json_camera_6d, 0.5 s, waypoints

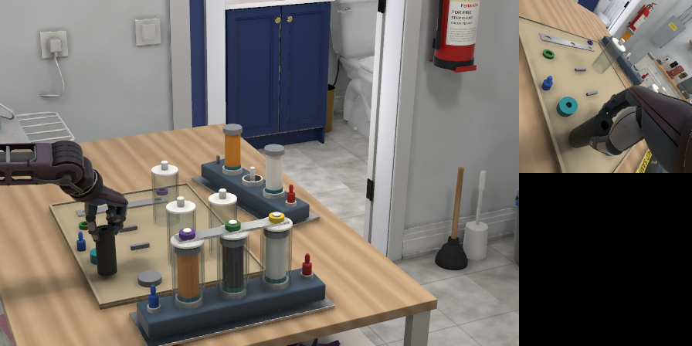R -297 112 1664, -1 92 38, 58 -31 75, 30, tips 12 16 104, 20 59 105, 5 58 106, -8 34 50, -18 33 45. Base. Camera 847, 1 -92 -38
{"arm": {"position": [-0.297, 0.112, 1.664], "rotation": [-0.814, -0.230, 0.534, 0.581, -0.306, 0.754], "gripper": 0.030, "thumb": [0.012, 0.016, 0.104], "index": [0.020, 0.059, 0.105], "middle": [0.005, 0.058, 0.106], "ring": [-0.008, 0.034, 0.050], "little": [-0.018, 0.033, 0.045]}, "base": [0.000, 0.000, 0.000]}

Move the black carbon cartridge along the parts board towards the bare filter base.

{"arm": {"position": [-0.247, 0.053, 1.737], "rotation": [-0.562, -0.318, 0.763, 0.827, -0.208, 0.522], "gripper": 0.015, "thumb": [0.014, 0.031, 0.101], "index": [0.019, 0.051, 0.103], "middle": [0.005, 0.050, 0.103], "ring": [-0.008, 0.035, 0.048], "little": [-0.018, 0.035, 0.043]}, "base": [0.000, 0.000, 0.000]}
